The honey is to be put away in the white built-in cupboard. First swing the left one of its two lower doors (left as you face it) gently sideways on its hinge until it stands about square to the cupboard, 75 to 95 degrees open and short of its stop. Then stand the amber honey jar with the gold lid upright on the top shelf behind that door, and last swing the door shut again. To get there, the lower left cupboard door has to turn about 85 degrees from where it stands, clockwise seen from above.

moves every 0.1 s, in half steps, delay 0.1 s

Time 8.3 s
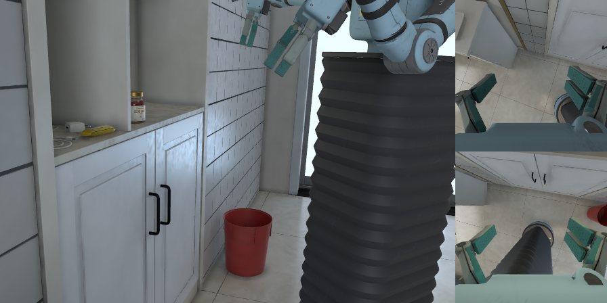C513 R514487582477595481508521597120e547441649 L522504431447584486496513599120e592494462

hold
R502500495497500499500
R507504479488498495500
R514510448473494486500e492526497
R523510415455490477500e492540497
R530498385436492469500e488562495
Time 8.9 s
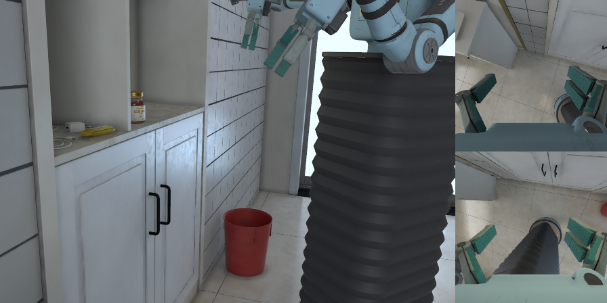C513 R517489571487592463507539592120e546446648 L522504431447584486496513599120e592494462

R526476364417498463500
R511448356401506458500
R481420371390520454500
R436404402383540449500
R385416452386562445500
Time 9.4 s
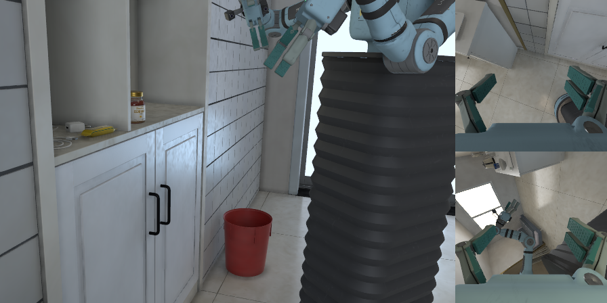C513 R515473538502526404543587525120e545473643 L522504431447584486496513599120e592494462

R343458511398580439500
R316526566411596428500
R324608609431604420500
R360688636452604412500
R415744645472598407500
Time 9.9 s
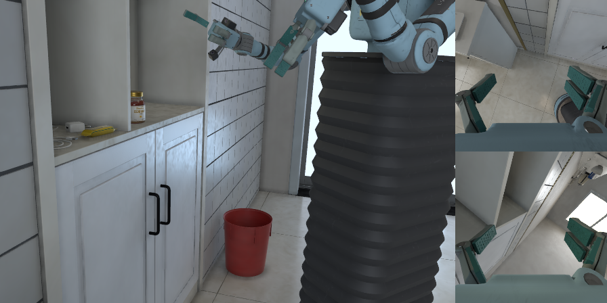C513 R475483553431482430562536430120e557497634 L522504431447584487496513599120e592494462

R476766641487588406500
R531758625500574411500
R566720597507556420500
R580680572506542432500
R573630549506530448500
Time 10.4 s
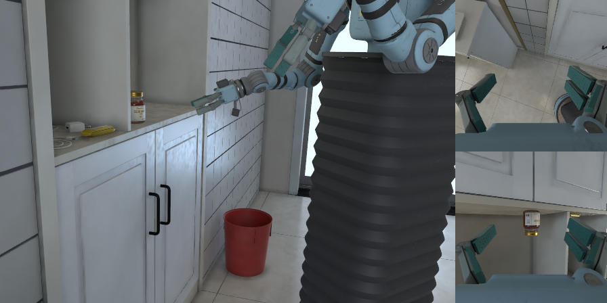C513 R479550586413548490510499401120e579512623 L522504431447584486496513599120e592494462

R549574527505518466500
R523534511504508480500
hold
R501502502
hold
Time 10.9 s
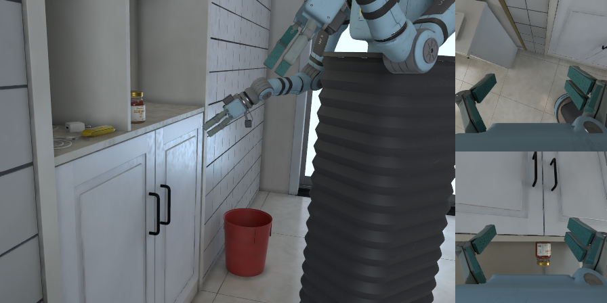C513 R485560589421561498502500400120e581514622 L522504431447584486496513599120e592494462

hold
R500502500 L502502499
R500510500e500512500 L502510499e500512500
R500520500e501522502 L500520500e500522500
R500528500e501532502 L500530500e497532499
R500534500e501538502 L500534500e499536498
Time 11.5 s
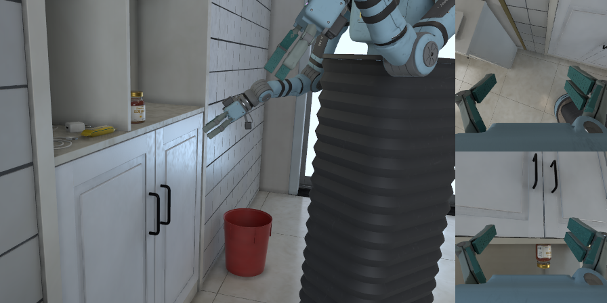C513 R485564589421562498502500400120e581518621 L522507431447584486496513599120e593498462

R500544500e502544499 L500542500e500542500
R500552500e502546495 L500550500e503548501
R500550500e503546496 L500550500e503546501
R500540500e501542502 L500542500e500542500
R502542499e500542500 L500542500e500544500
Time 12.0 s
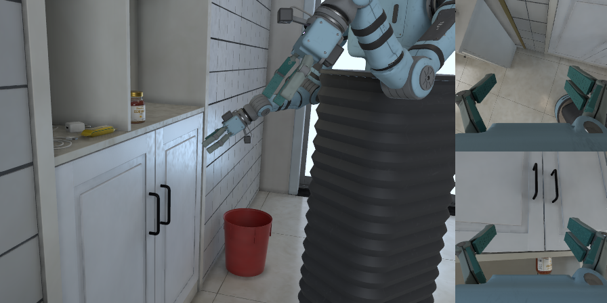C513 R485577589421562498502500400120e581530621 L522520431447584487496513599120e593510462

R500542500e502542499 L500542500e500544500
R500538500e501540502 L500538500e500540500
R500540500e501540502 L500540500e500540500
R500538500e501540502 L500538500e500540500
R500540500e500542500 L501542502e500542500
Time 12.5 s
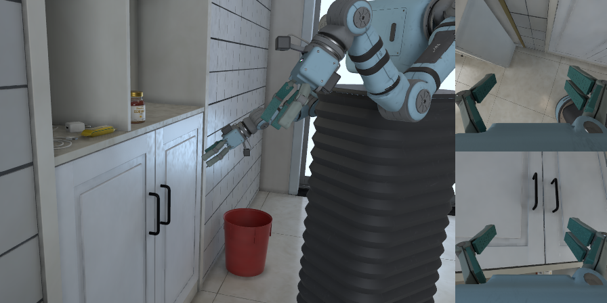C513 R485588589421562498502500400120e581541621 L522532431447584486496513599120e593522462

R500540500e501540502 L500538500e500542500
R500540500e500540500 L502540499e500540500
R500538500e500540500 L502540499e500540500
R500540500e502542499 L500540500e500542500
R501542502e502542499 L500540500e500542500
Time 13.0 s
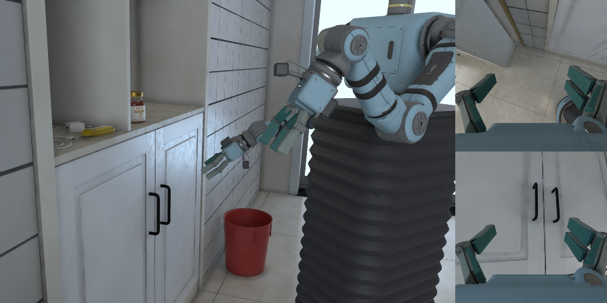C513 R485599589421562498502500400120e581553621 L522543431447584486496513599120e593533462

R501542502e502540499 L500542500e500542500
R500540500e502540499 L500540500e500540500
R500538500e500540500 L500538500e500540500
R502538499e500540500 L500538500e500540500
R502540499e502540499 L500540500e500540500
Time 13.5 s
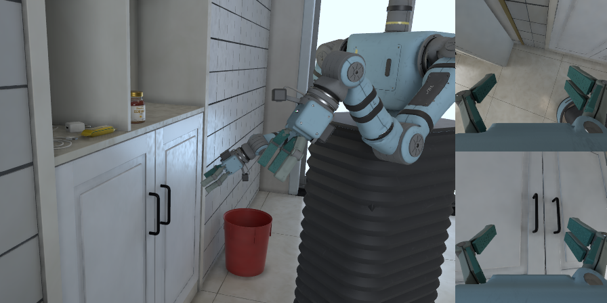C513 R485610589421562498502500400120e581562621 L522553431447584486496513599120e593542462

R500538500e500540500 L500538500e500538500
R500538500e500540500 L501538502e500540500
R500540500e500540500 L501540502e500540500
R500536500e501540502 L502536499e499538498
R500526500e499536507 L502526499e496532496
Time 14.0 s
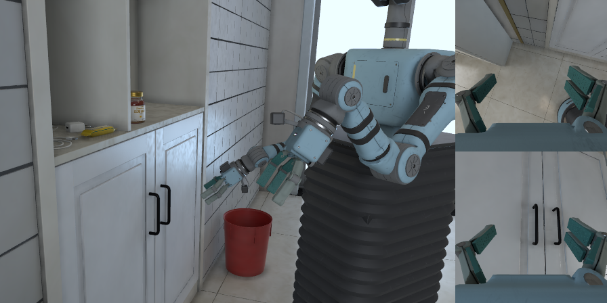C513 R485622589421562498502500400120e581575621 L522565431447584487496513599120e593555462

R500518500e498526505 L500518500e496524497
R500510500 L500510500
hold
hold
hold
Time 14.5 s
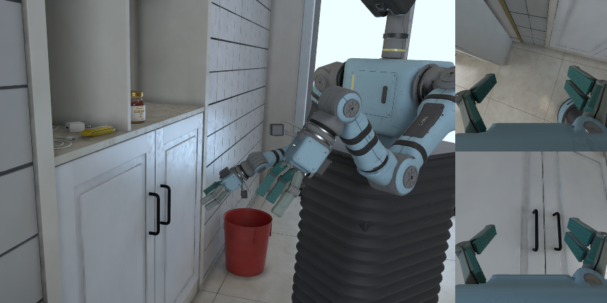C513 R485625589421562498502500400120e581578622 L522568431447584486496513599120e593558462

R490500480500500500460 L495488498501502502496
R479498461500500500460 L487472495503502505489
R468498444500500500460 L480462492505502506500
R461498430500500500460 L478452491504504509492
R454496425498500501460 L475444490504504512500
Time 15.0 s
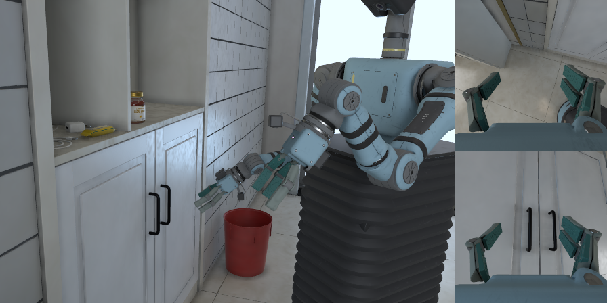C513 R480625580421562499502501400085e576583608 L519561429444582490497511599107e590552458

R448496427498500501463 L471436490504506512489
R438498437 L469434491504506512500
R430500450 L471434490504504513489
R429502470 L470432488504504513500
R433502486 L470432488504506513488
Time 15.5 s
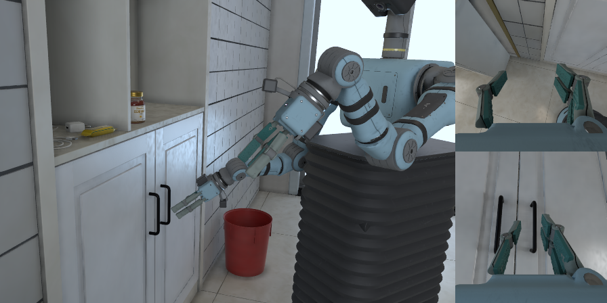C513 R464624564421561499502500400038e564583591 L512545427436577495501507600083e586541454

R443502497 L469432491504504513500
R455502500 L471432490503504514483
R465500502 L471432490503504514500
R474500502500500500462 L472434489504504513479
R487500500 L475440490504502513500
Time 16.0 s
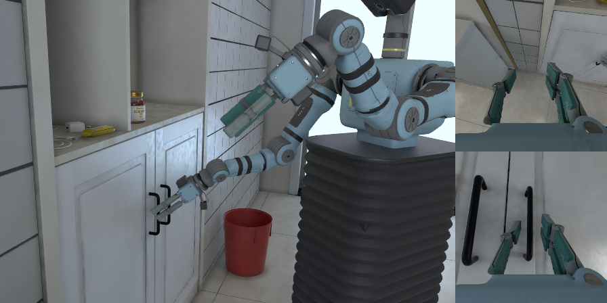C513 R449625562421561498502500400038e548575584 L502525424427569502505502600055e582521450

L478446491504500513469
R512500496500496500500 L480454492502500513500
R522500491500492500500 L483460493499500512465
R535500485500490500500 L488468493500500509500
R544500480502490499500 L493478495499500507500
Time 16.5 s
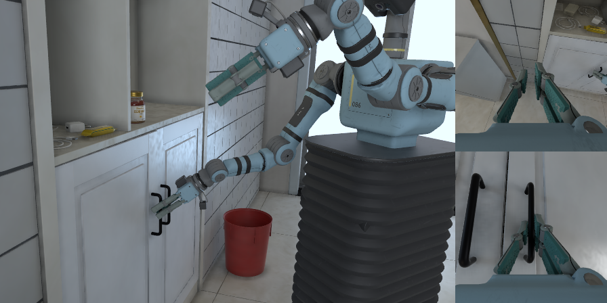C513 R451625561421561495505499400010e553578586 L496512422421561506507500600000e582508450

R553500476502488499500 L498486496
R554500473502488499500
R553500472503490501500
R554500469503490501500
R549500469502492499500
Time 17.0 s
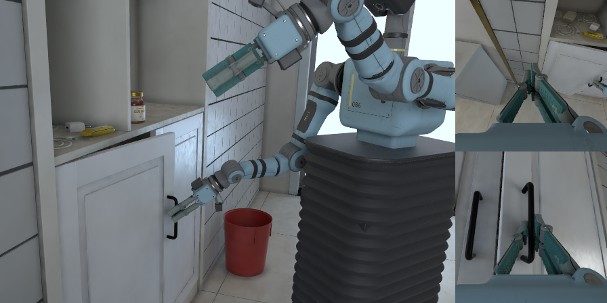C513 R466625554422561489513499401010e566583587 L495510421420559506507500600000e582507450

R544500472502494499500
R539500474
R533500477
R525500483
R516500488
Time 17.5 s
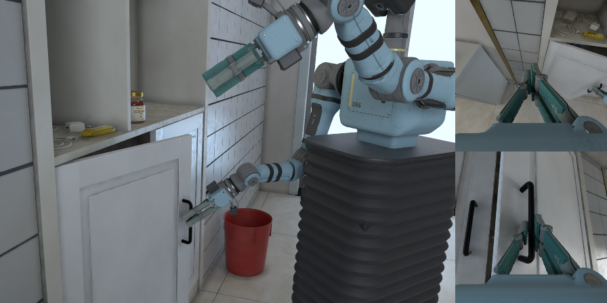C513 R477625546422561487516499401010e575585583 L495510421420559505507500600000e582507450

R510500493
hold
hold
R501500502502498499517
hold
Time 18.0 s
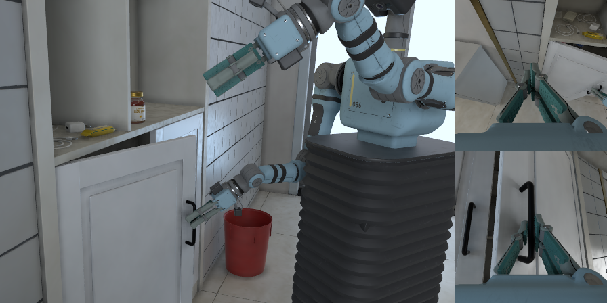C513 R479625545422561486516499401011e576586582 L496510421420559505507500600000e582508450

hold
R500500500502500499500
R503498501
R517486503
R531470505
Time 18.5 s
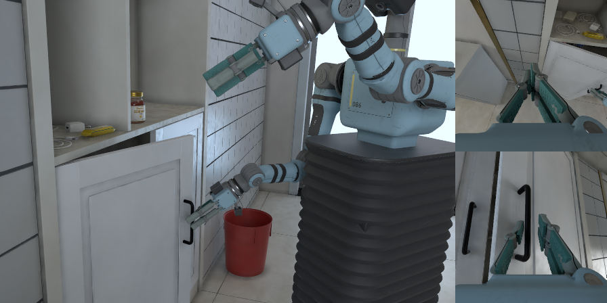C513 R480625545422561487517500401027e576586582 L496510421420559505507500600000e582508450

R535446503500496500500
R526424498501490502494
R507412488500484500500
R490408476499480498495
R479408466501474497500
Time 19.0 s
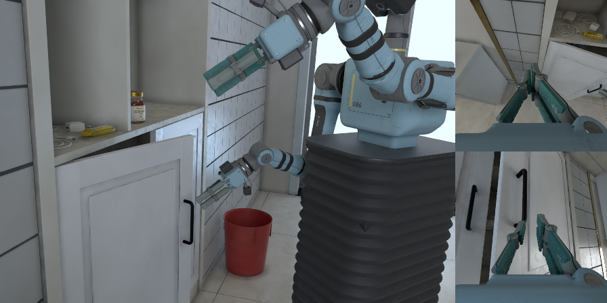C513 R485604543425562478527500404019e578586585 L496510422420559505507500600000e582507450

R472408458503470496500
R472412453504468494500
R471412450503468492497
R469414451503466492500
R469414451503466492500
